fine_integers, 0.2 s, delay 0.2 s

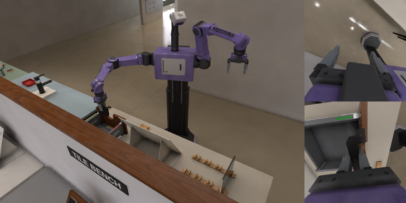R 550 -479 219, 0 0 -100, -96 28 0, 25. L 346 466 498, 0 0 -100, 0 -100 0, 94. Base. Camera 1714 300 1157, -79 -25 -56, -26 96 -6
55002,-47943,21855,18753,-25129,6,2492,34591,46567,49800,-31413,4,-6,9400,0,0,0

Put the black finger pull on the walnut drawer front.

54928,-47938,18129,18060,-25683,-38,1494,34567,46562,49804,-31413,2,-29,9400,2,0,1
